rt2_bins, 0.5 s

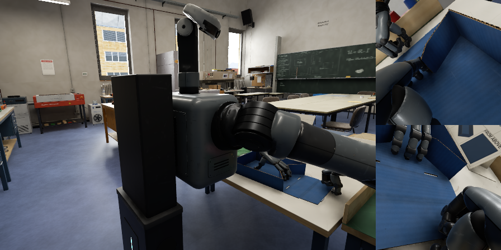R 639 -217 804, -1 1 -100, 58 82 0, 1, tips 17 22 107, 24 36 73, 6 44 75, -13 40 67. L 581 29 800, 1 -1 -100, -6 100 -1, 96, tips 17 37 106, 32 -130 106, 6 -131 108, -20 -131 104. Base. Camera -327 -502 1292, 58 79 -22, 80 -59 -2

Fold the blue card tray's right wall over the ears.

0 128 131 123 128 128 128 253 128 128 128 128 128 128 128 128 128 128 128 128 128 128 128 128 128 128 0 128 128 128 128 128 128 128 128 127 128 128 128 128 128 128
